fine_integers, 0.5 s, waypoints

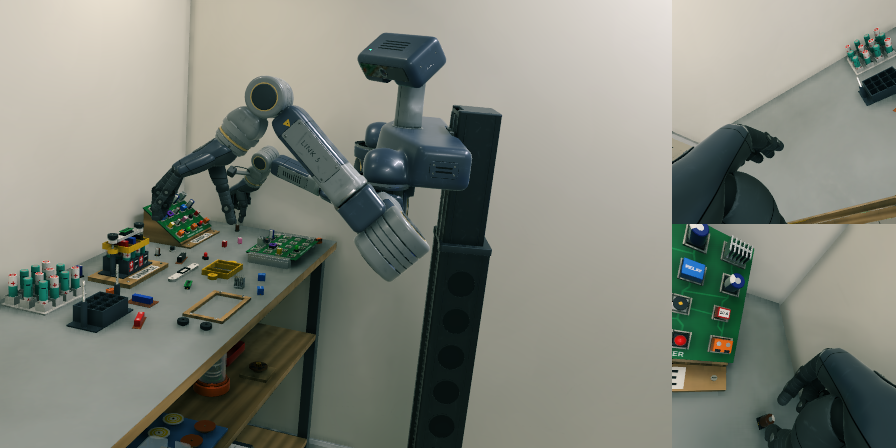R 499 -619 47, 0 1 -100, 69 -73 -1, 11, tips 15 28 124, 15 65 125, 6 44 74, -10 40 66, -21 39 60. L 395 427 330, 0 0 -100, -100 0 0, 96, tips 15 12 123, 21 -106 124, 4 -106 125, -13 -107 122, -28 -104 102. Base. Camera 133 1589 650, 2 -97 -26, -100 -5 9
49871,-61875,4705,-29112,-11553,-2,1145,1482,2809,12450,1521,6537,12524,589,4371,7396,-980,4035,6590,-2147,3882,5966,39464,42712,32984,22205,-22200,-16,9600,1507,1205,12307,2108,-10569,12422,400,-10622,12529,-1251,-10689,12155,-2811,-10438,10221,0,0,0

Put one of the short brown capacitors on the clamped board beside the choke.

49777,-62015,2190,-29206,-11576,56,1132,1486,2746,12443,1488,6579,12509,575,4387,7424,-982,4033,6598,-2123,3885,5974,39436,42756,32975,22207,-22203,0,9600,1507,1205,12307,2108,-10569,12422,400,-10622,12529,-1251,-10689,12155,-2811,-10438,10221,11,2,2
